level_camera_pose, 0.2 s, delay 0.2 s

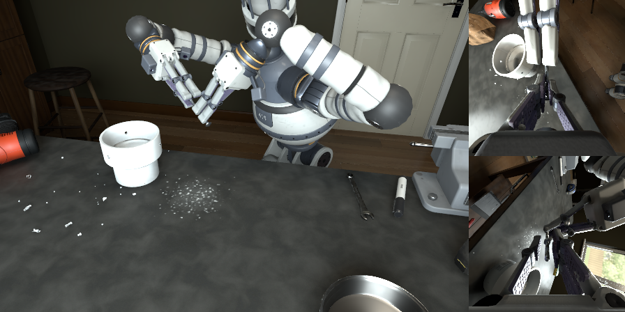R -109 300 723, 56 50 -66, 32 -87 -39, 20. L -68 320 682, -61 79 8, 56 36 75, 5. Camera 460, 0 54 84, 100 0 0
R473575431556550434532413461020 L483580421439579508556536575005

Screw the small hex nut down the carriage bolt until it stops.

R473575431556550434581452533020 L483580421439579508556536574000
